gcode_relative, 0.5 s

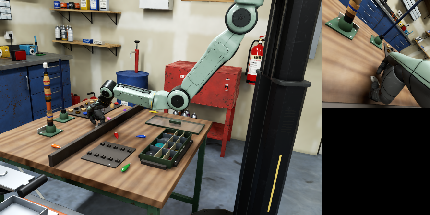R 694 -249 12, -10 -11 -99, 73 -68 0, 15, tips 23 32 129, 23 80 130, 8 53 89, -13 48 79. Base. Camera 408 1052 562, -4 -95 -32, -100 2 5

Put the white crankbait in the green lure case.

G91 G1 X-0.5 Y0.1 Z-10.8 A0.0 B0.0 C0.0 S9.1
M100 (thumb) 0.2 1.8 -1.5
M100 (index) 0.6 -2.9 -1.7
M100 (middle) -0.3 0.1 -3.0
M100 (ring) 0.0 0.0 -2.3
